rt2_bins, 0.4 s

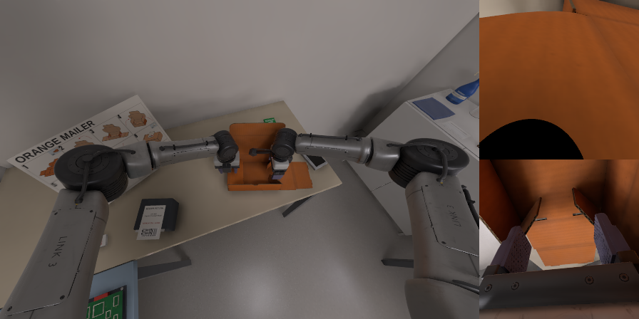R 510 -207 79, 0 0 -100, 99 -12 0, 80. L 538 -13 72, 0 -1 -100, -14 -99 1, 49. Base. Head -9 60. Camera 227 -11 679, 49 -8 -87, -16 -99 0

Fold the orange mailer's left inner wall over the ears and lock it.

0 128 128 128 128 128 128 37 129 131 103 128 129 128 153 128 128 128 128 128
